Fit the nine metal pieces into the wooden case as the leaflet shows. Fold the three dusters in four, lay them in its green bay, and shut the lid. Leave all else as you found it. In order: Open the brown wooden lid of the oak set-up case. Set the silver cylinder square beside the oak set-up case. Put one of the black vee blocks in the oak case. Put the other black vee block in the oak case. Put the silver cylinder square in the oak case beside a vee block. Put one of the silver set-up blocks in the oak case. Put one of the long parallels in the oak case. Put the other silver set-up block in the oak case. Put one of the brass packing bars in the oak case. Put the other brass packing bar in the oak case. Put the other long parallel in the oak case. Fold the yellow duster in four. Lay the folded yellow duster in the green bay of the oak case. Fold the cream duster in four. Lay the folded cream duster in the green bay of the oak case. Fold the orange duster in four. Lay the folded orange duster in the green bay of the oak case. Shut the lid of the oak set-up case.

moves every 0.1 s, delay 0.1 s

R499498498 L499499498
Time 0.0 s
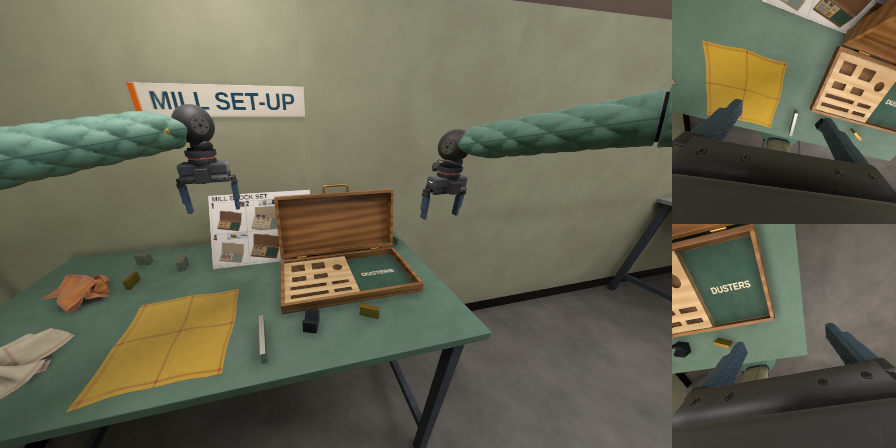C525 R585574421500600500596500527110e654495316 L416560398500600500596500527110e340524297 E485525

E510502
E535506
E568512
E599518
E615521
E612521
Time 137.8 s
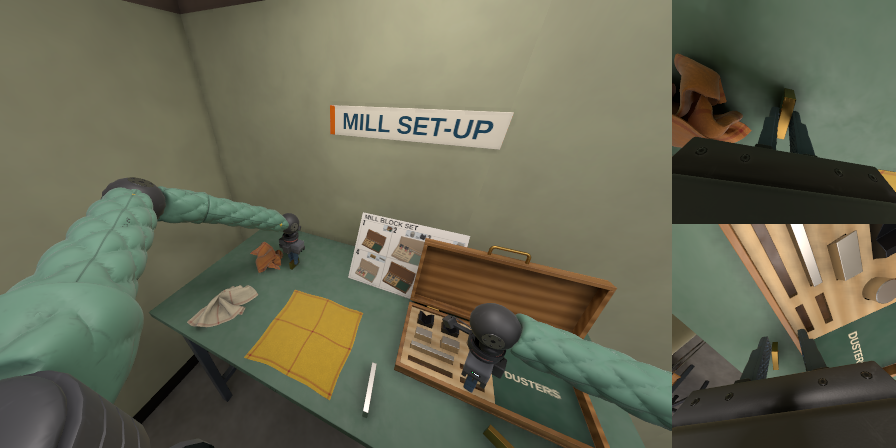C532 R587662318507600496567498574039e682601241 L450682453500600500588500453014e378560371 E522532

R515496471502508503500
R515497471502509504503
R515501471502508503500
R515506472502508502500e507487465
R511512476501507501500
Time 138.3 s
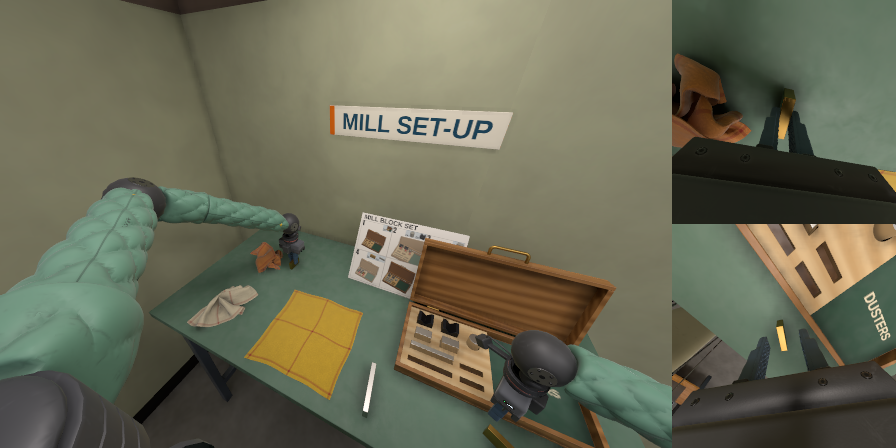C532 R595661304501600500577499563042e687595219 L450682453500600500588500453014e378561371 E522532

R508514482500505501500
R505512487500504500500
R504509491500503500500
hold
R501501498
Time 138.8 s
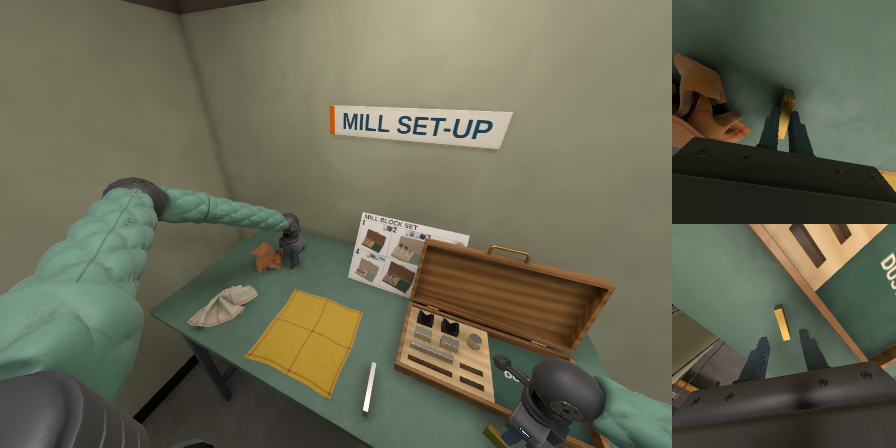C532 R599667296500600501583500556042e689592209 L450682453500600500588500453014e378561371 E522532

hold
R500499499
hold
hold
hold
L499498498
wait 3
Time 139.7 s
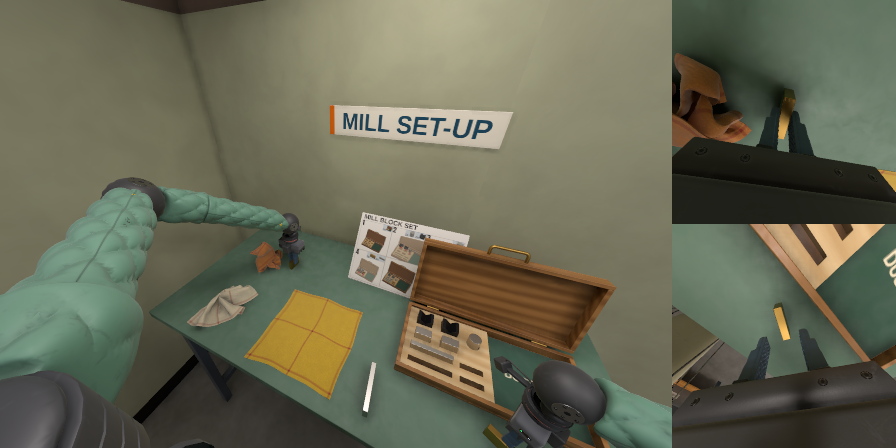C532 R599667295500600500583500556042e689592208 L450682453500600500588500453014e377560371 E522532

R500502499
R500506499500499500497
R499511499
R499514499500499500500
R499518499500499500495
R499520499500498500494
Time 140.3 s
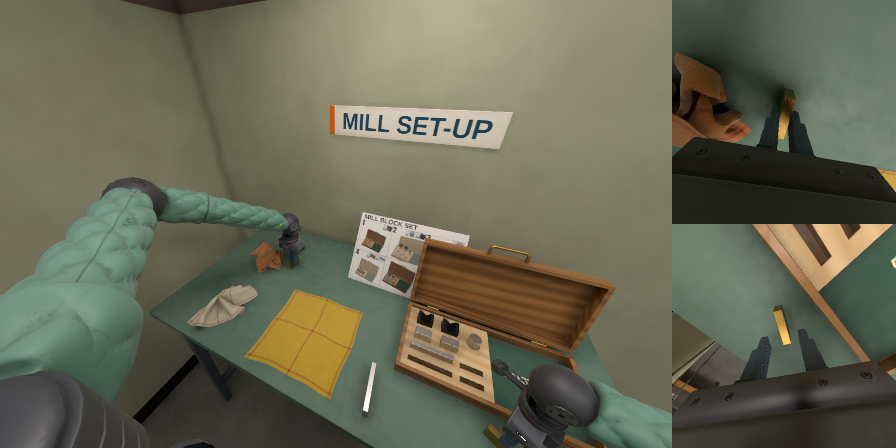C532 R599671296500600500582500557039e688594209 L450682453500600500588500453014e377561371 E522532

R499519499500498500500
R498516499
R499512499500499500500
R500508499
R500504499
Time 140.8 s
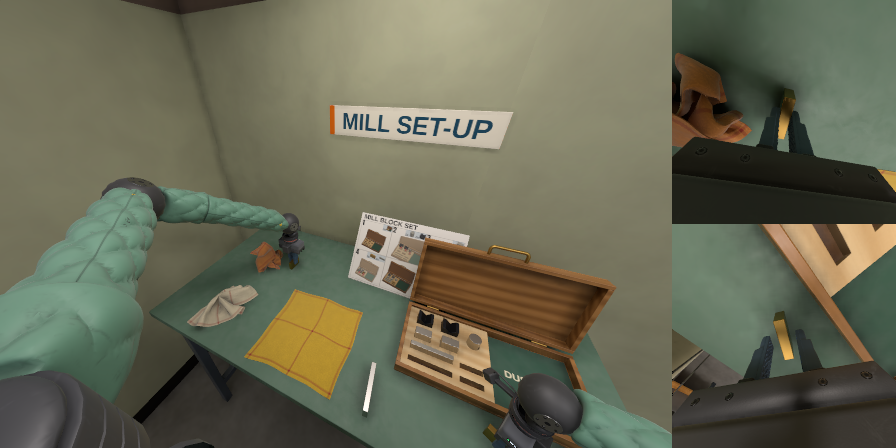C532 R598681296500600500581500559033e687599210 L450682453500600500588500453014e377560371 E522532

hold
hold
R500499499500500500467
hold
hold
hold
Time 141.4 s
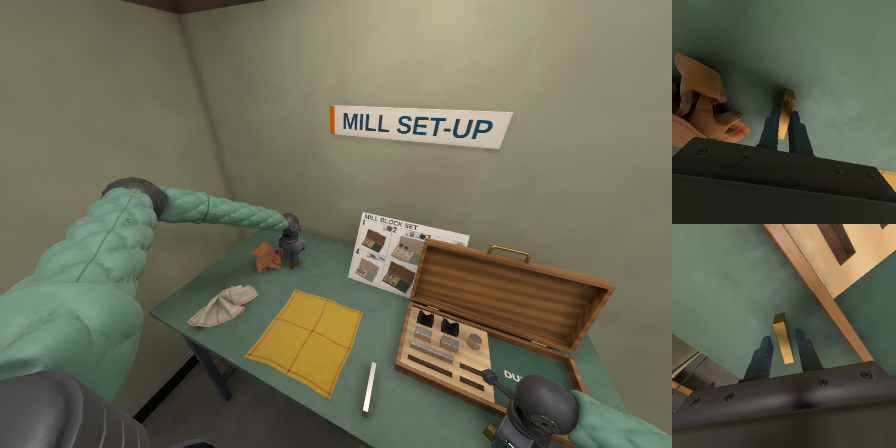C532 R598682296500600500581500559028e687599210 L450682453500600500588500453014e377560371 E522532

hold
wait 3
R500496499 L500491499
R500493499 L500484499
R501488499 L501474500
R501484498 L501467497
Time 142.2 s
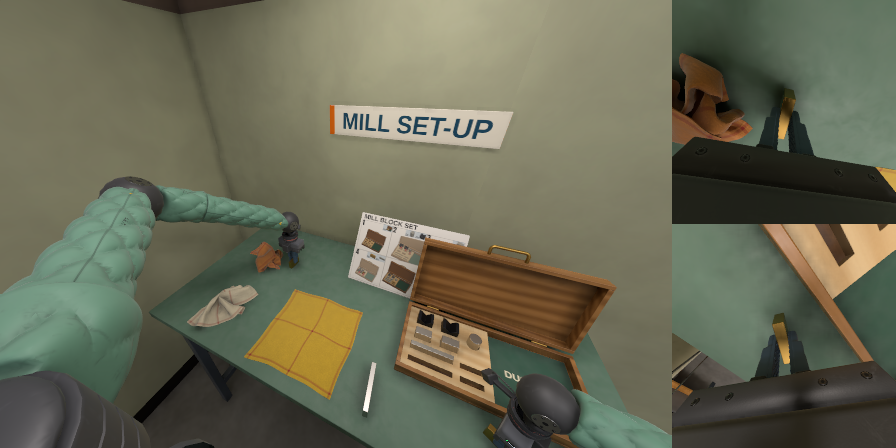C532 R598681296500600500581500559014e687599210 L450679453500600500588500453014e376559370 E522532

R501479498 L504463491501497500500
R500477499 L506464484501494500500
R500476499 L510474475500489500500
R500478500e502491507 L512486469499485500500
R501478503501500500500 L513493464499483500500
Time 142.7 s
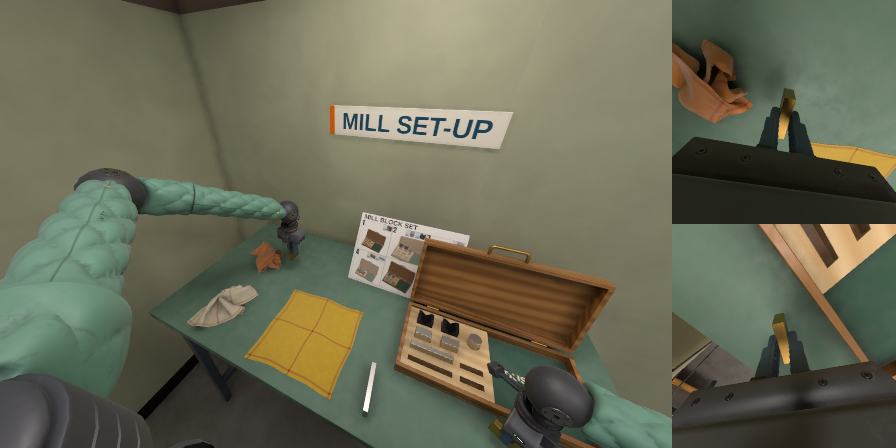C532 R598672296500600500581500559014e688595209 L452664448500600501592500461014e370553367 E522532

R500479507501499500500 L514495462500483500500
R501483509500497500500 L514496462500484500500
R501487511500495500500 L514495461500483500500e499496499
R501492513500493500500 L514494462500483500500
R500494515500492500500 L514494462500483500500
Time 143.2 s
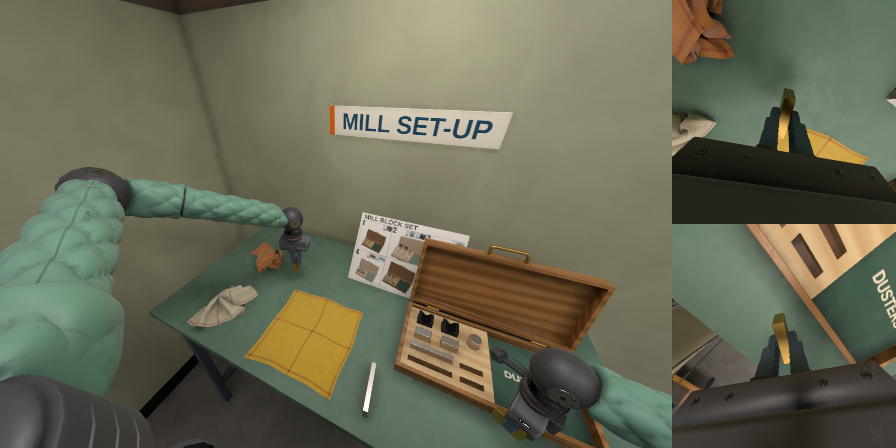C532 R599663300500600500578500562014e689592212 L459663429500600500599500490014e366551363 E522532

R501496516500492500500 L513495462500484500500
R502497518500493500500 L514495461500483500500
R501498519501493500500 L514495462500483500500
R501498520501492499500 L515495462499483500500
R501498519500492499500 L516495464499484500500e508499506
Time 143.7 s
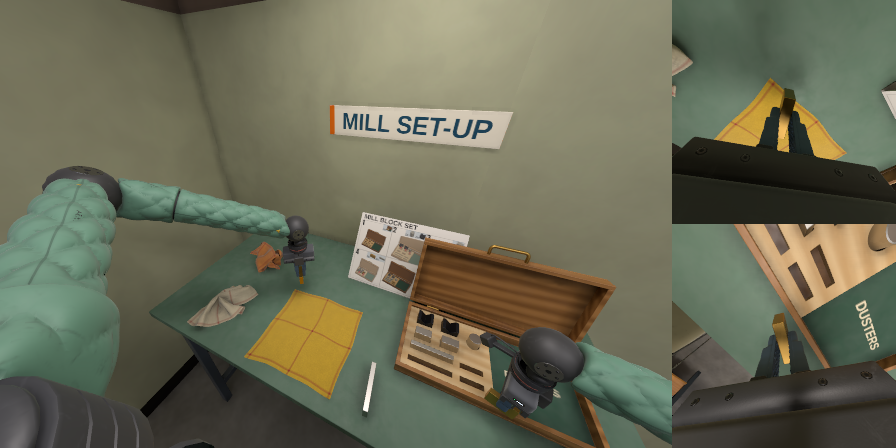C532 R599662309500600500569500572014e688594220 L466661410499600501598500520014e363551361 E522532

R501498519500493500500 L518496465500483500500e511499508
R502498520500493500500 L521497466500483500500e513499510
R502499519500492500500 L523497468500483500500e516501512
R502497519500492500500 L526496470500483499500e520500514
R501498519501493500500 L527498471500483499500
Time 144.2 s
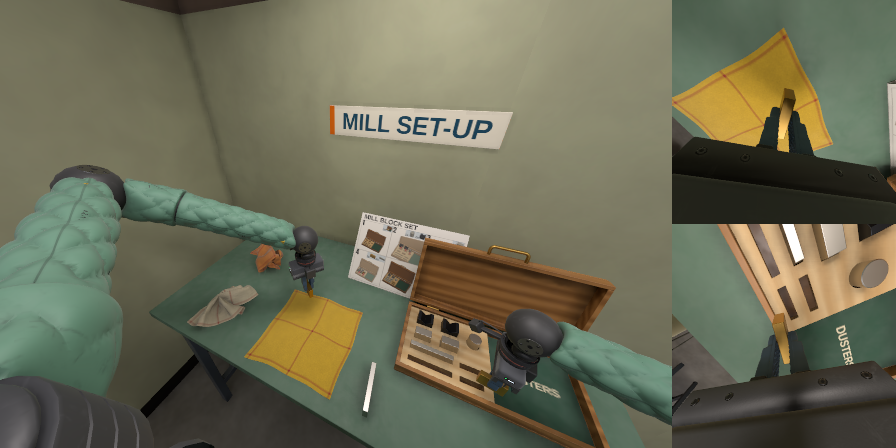C532 R600662320500600500559500581014e686595229 L476660393499600500588501548014e366551363 E522532

R500498519501493500500 L527499472500484500500
R501498519500492500500 L528498472500484500500
R501498518500492500500 L527497473500483500500
R501500517500493500500 L527497472500483499500e528502516
R501505514500495500500 L528498472500483500500
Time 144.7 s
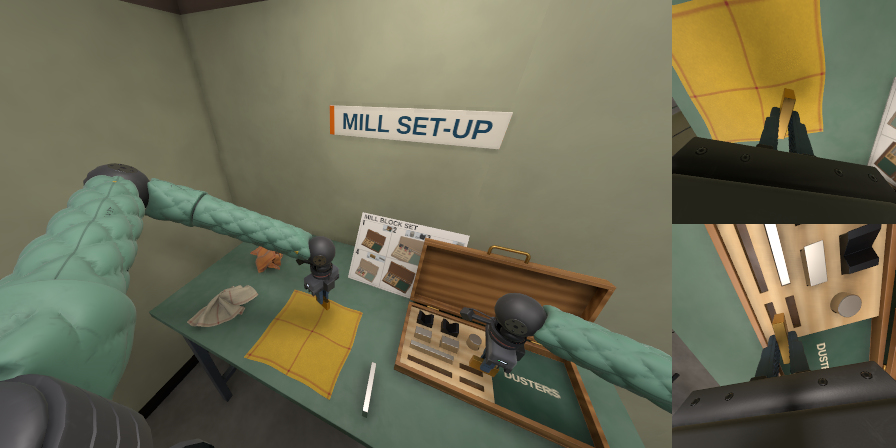C532 R600662330500600500547500588014e684596236 L490660379500600500570500572014e375552370 E522532

R500510510500496500500 L528498473500484500500
R500513504 L525498476500485500500
R500513500e497504506 L521498479500487499500
R500509499 L514498483500491499500
R499505499 L510498488500494500500
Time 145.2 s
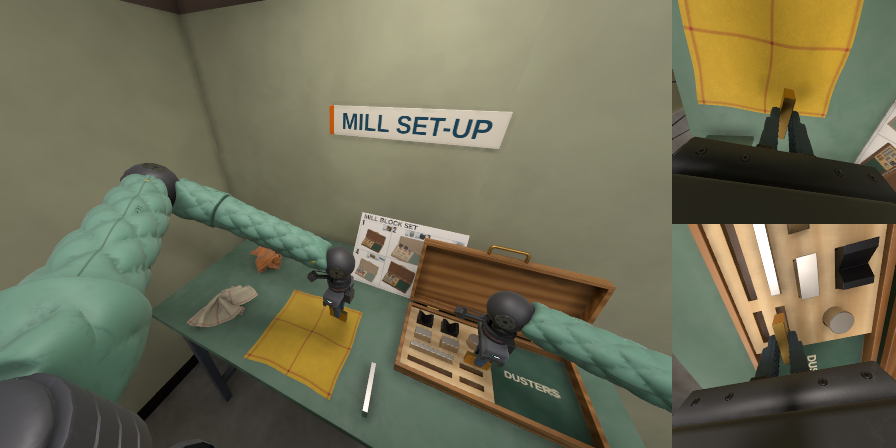C532 R600668334500600500542500591014e683598240 L503660367500600500547500588014e388554377 E522532

L505498494500496500500
hold
L499498499
hold
hold
hold
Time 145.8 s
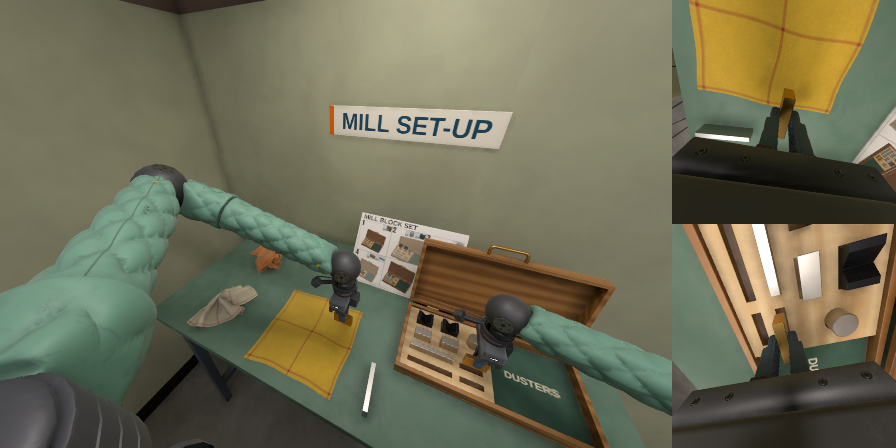C532 R600670334500600500542500591014e683599240 L506660364500600500542500591014e391555378 E522532

R499498499
R498498499 L499499500
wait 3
R499499500
R500501500
R500504499
R500506499
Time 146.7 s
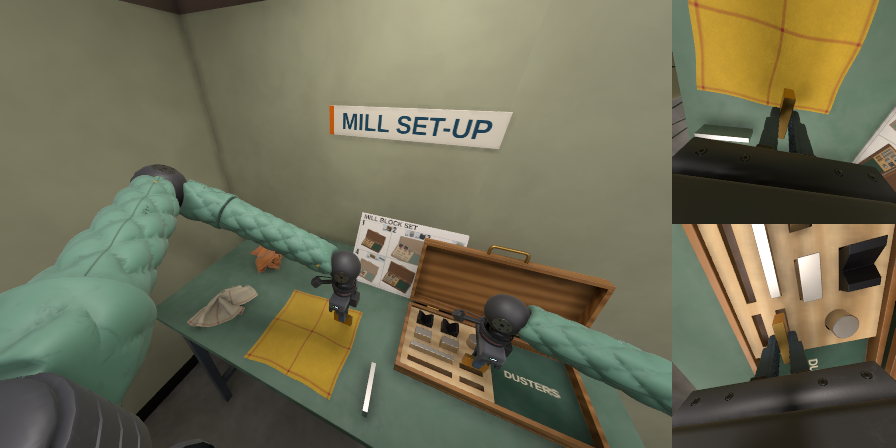C532 R600670335500600500542500591014e682599240 L506660364500600500542500591014e391555378 E522532

R500505499
R500503499
R499502499
R499501499
R499500499
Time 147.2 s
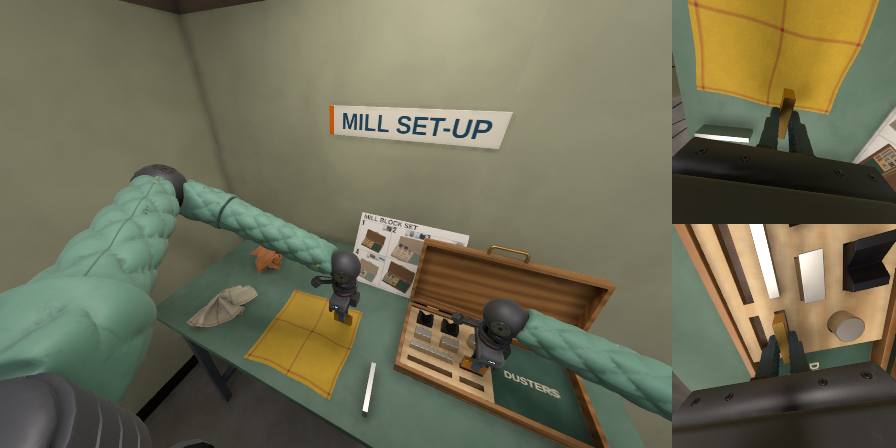C532 R600674335500600500542500591014e682601240 L506660364500600500542500591014e391555378 E522532

hold
hold
hold
R500499499
R500500499
R500501499
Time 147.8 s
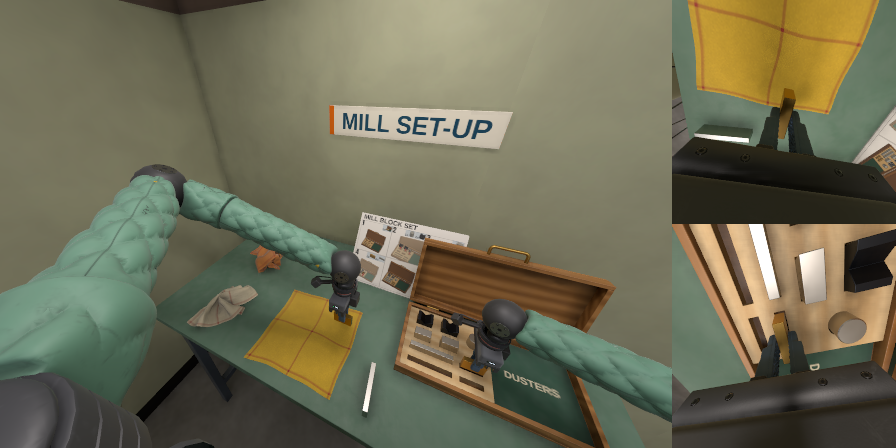C532 R600674335500600500542500591014e682601240 L506660364500600500542500591014e391555378 E522532

R499501499
R499501499
R499501499
R499500499
R499500499
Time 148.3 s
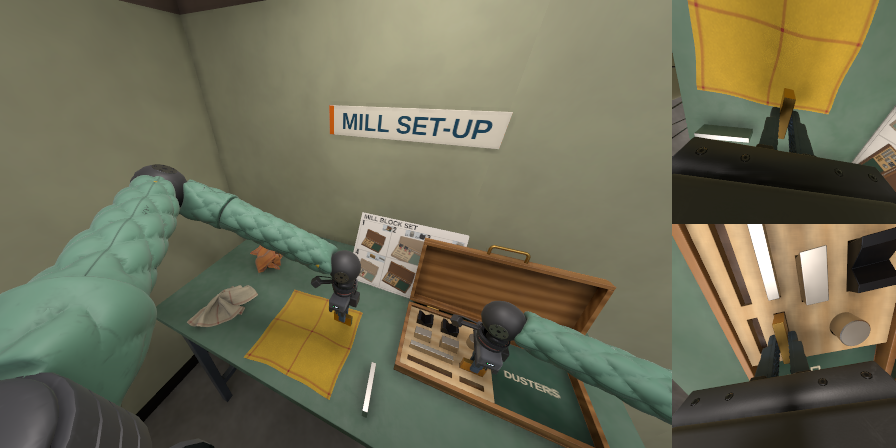C532 R600676334500600500542500591014e682601240 L506660364500600500542500591014e391555378 E522532

R499501499
R500501499
R500501499
R500500500
R499501500
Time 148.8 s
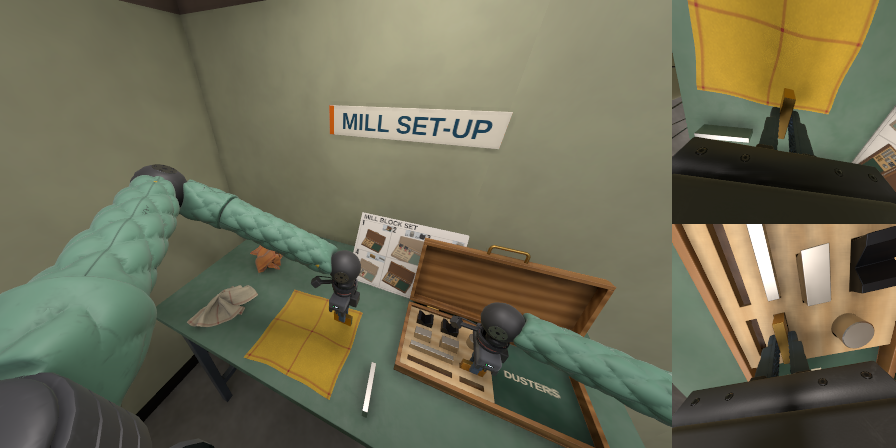C532 R600678334500600500542500591014e681602240 L506660364500600500542500591014e391555378 E522532

R499501499
R499501499
R500500499
R500500499
R500501499
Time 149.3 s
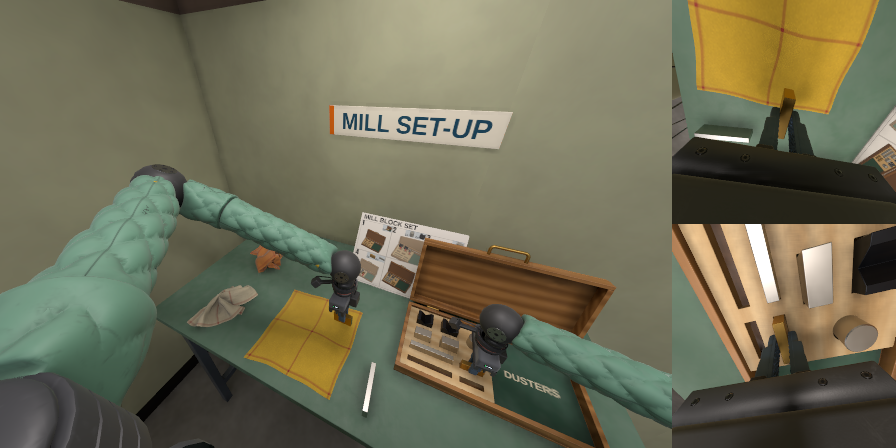C532 R600679334500600500542500591014e681603240 L506660364500600500542500591014e391555378 E522532

R499501499
R499501499
hold
hold
R500500499500500500510
R500500499500500500506
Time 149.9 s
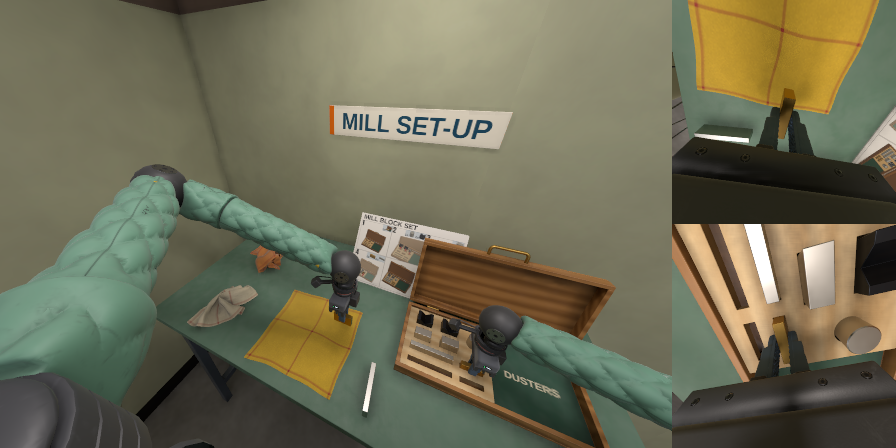C532 R600680335500600500542500591014e681603240 L506660364500600500542500591014e391555378 E522532

hold
hold
R499499499500500500506
hold
hold
